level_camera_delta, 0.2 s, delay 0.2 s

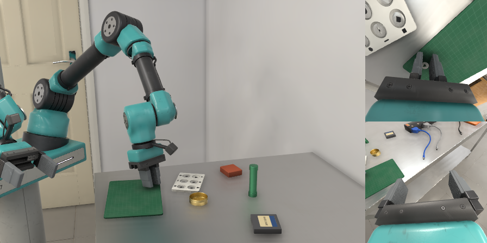R -352 385 892, 80 35 -49, -45 -18 -87, 94. L -99 505 1100, 17 97 -18, -73 0 -69, 18. Camera 1375, 0 28 96, 100 2 0

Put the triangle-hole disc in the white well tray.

R500500500 L507502507500500500498
